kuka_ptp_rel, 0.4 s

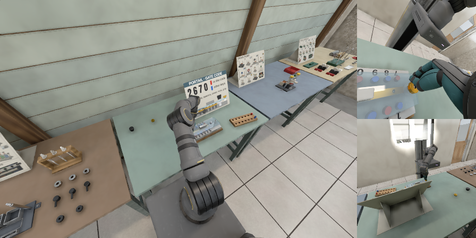R joints 8 70 -45 65 41 100 172, 408 -206 74, -2 1 -100, -72 69 2, 0, tips 22 43 99, 19 47 106, 7 50 107. Torso joints 591. Base. Camera 6 120 763, 59 -33 -74, -49 -87 0

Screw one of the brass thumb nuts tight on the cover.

PTP_REL {A1 -0.08, A2 -0.13, A3 -0.02, A4 0.25, A5 -0.03, A6 -0.10, A7 -0.08}
GRIP(24.2)
SET_thumb({thumb_x -3.9, thumb_y -40.5, thumb_z 12.7})
SET_index({index_x 4.0, index_y 32.4, index_z 8.6})
SET_middle({middle_x 2.5, middle_y 31.3, middle_z 9.0})
